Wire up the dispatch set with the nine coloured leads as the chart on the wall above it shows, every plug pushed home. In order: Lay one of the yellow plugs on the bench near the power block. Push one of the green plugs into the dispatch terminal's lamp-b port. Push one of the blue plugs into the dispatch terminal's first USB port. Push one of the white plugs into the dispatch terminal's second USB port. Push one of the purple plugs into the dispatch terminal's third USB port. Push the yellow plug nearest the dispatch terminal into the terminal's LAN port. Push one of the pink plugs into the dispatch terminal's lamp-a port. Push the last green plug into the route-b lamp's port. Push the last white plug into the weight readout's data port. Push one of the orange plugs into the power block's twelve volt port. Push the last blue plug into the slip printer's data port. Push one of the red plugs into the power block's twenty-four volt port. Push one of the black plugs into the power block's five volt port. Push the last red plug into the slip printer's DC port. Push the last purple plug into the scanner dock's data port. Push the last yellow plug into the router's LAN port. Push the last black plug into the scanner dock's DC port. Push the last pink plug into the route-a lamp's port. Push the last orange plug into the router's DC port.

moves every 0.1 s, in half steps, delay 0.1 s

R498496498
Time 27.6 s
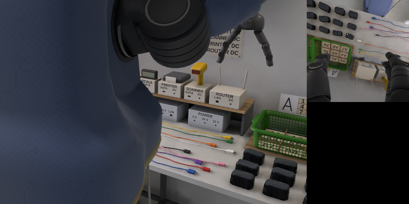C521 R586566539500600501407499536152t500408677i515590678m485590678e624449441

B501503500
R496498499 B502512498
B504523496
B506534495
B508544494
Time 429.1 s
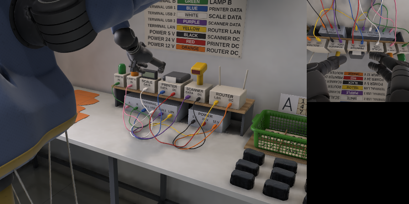C521 R499590587539565565414500552060t500458668i515541669m485540669e551471522

hold
hold
R496496498
hold
hold
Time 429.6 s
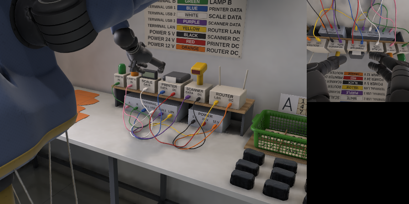C521 R498590587539565565414500552060t500458668i515541669m485540669e550471522

hold
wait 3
R493498497
hold
R496498498
hold
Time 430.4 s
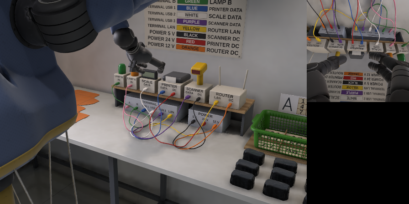C521 R498590586539565565414500552060t500458668i515541669m485540669e550471522

hold
hold
hold
hold
hold
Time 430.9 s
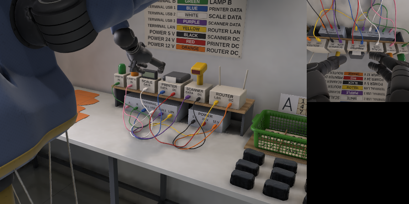C521 R498590586539565565414500552060t500458668i515541669m485540669e550471522

hold
hold
hold
hold
hold
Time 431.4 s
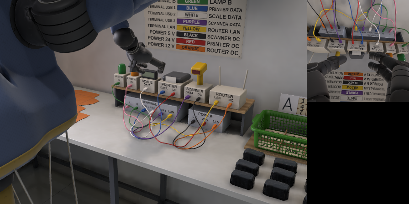C521 R498590586539565565414500552060t500458668i515541669m485540669e550471522

done
